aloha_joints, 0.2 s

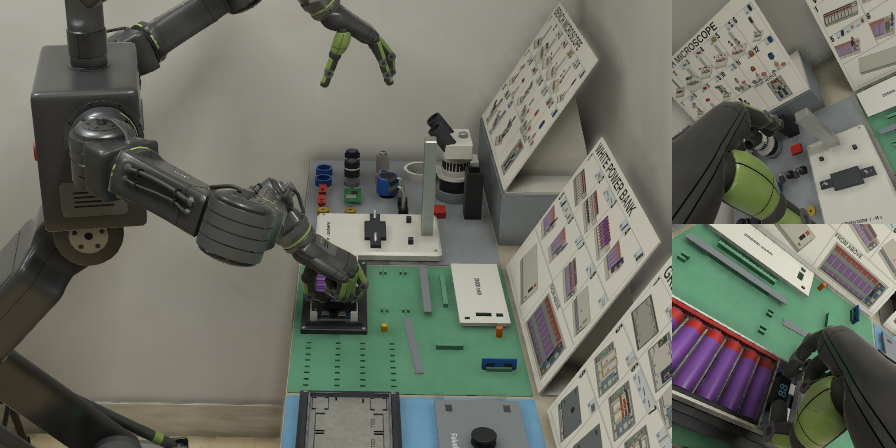R joints 89 60 -113 135 33 -77 104, 401 -216 817, 2 5 -100, 97 -25 1, 15, tips 17 26 107, 18 66 108, 7 45 65, -10 42 57, -22 41 52. L joints 113 28 -81 100 78 -95 71, 490 67 1117, 0 0 -100, -100 0 0, 96, tips 15 12 123, 21 -106 124, 4 -106 125, -13 -107 122, -28 -104 102. Torso joints 353. Base. Camera 112 -1842 1743, 16 89 -43, 98 -17 1
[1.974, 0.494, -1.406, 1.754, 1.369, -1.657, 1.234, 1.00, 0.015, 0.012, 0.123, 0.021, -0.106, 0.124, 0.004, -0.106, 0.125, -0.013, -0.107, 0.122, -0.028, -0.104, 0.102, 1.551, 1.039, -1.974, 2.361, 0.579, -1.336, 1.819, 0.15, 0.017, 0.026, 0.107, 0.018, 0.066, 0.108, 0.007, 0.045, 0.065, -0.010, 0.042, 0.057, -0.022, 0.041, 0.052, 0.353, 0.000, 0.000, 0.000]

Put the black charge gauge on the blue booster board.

[1.974, 0.494, -1.406, 1.754, 1.369, -1.657, 1.234, 1.00, 0.015, 0.012, 0.123, 0.021, -0.106, 0.124, 0.004, -0.106, 0.125, -0.013, -0.107, 0.122, -0.028, -0.104, 0.102, 1.544, 1.034, -1.976, 2.359, 0.571, -1.337, 1.825, 0.00, 0.018, 0.029, 0.105, 0.019, 0.060, 0.106, 0.007, 0.045, 0.065, -0.010, 0.041, 0.058, -0.021, 0.041, 0.052, 0.353, 0.000, 0.000, 0.000]
